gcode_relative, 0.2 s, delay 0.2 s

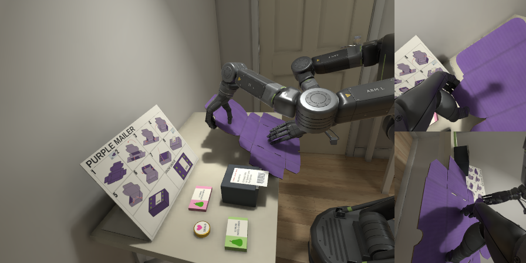R 433 17 839, 73 -25 -63, 52 80 29, 96, tips 15 -11 122, 21 103 125, 4 106 125, -12 107 122, -28 105 102. L 655 139 982, -17 -8 -98, -98 -5 18, 44, tips 15 -17 125, 21 -76 125, 4 -77 125, -12 -78 122, -28 -80 109. Base. Camera 409 942 1382, 37 -81 -45, -93 -34 -14

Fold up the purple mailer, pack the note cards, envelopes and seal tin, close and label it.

T1 G91 G1 X0.7 Y0.0 Z-0.3 A0.2 B0.3 C0.3 S84.5
T2 G91 G1 X-0.5 Y-0.2 Z-4.7 A0.0 B0.0 C0.0 S44.1
T2 M100 (index) -1.0 -0.6 0.1
